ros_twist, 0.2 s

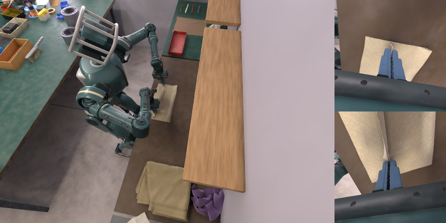R 340 -47 818, 25 0 -97, 97 -1 25, 2. L 350 223 817, 24 0 -97, 97 1 24, 2. Base. Camera 543 -713 1929, -9 52 -85, 99 17 0

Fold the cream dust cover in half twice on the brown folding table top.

right_twist: {linear: {x: -0.052, y: 0.001, z: -0.047}, angular: {x: 0.00, y: 0.00, z: 0.00}}
right_gripper: {position: 0.004}
left_twist: {linear: {x: -0.049, y: -0.001, z: -0.048}, angular: {x: 0.00, y: 0.00, z: 0.00}}
left_gripper: {position: 0.004}
cmd_vel: {linear: {x: 0.000, y: 0.000}, angular: {z: 0.00}}
